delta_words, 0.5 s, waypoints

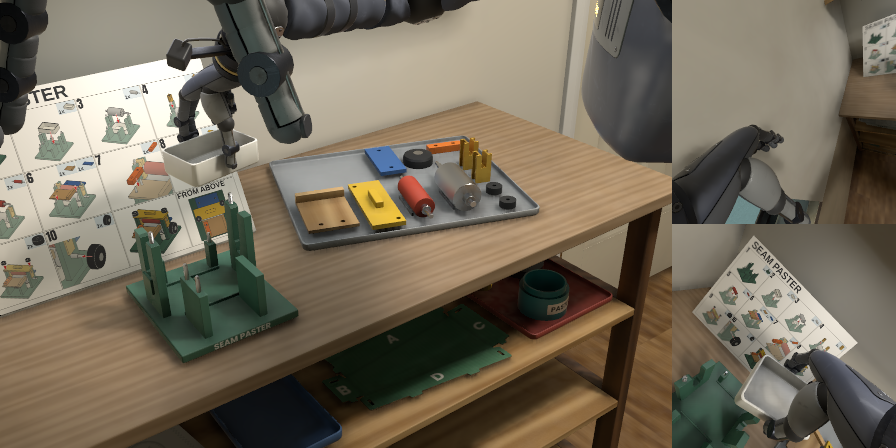R -186 417 975, 0 100 0, -71 0 70, 70, tips 15 6 125, 23 91 125, 7 91 125, -10 42 56, -22 42 51. L -82 105 286, 0 100 0, 99 0 -12, 96, tips 15 12 123, 21 -106 124, 4 -106 125, -13 -107 122, -28 -104 102. Base. Camera 619, -2 48 88, 100 4 0

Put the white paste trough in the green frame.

R left 24 down 20 near 62 cw 11 close 15t500515500i499493500m500492499r500500501l501499501 L right 0 B500500500
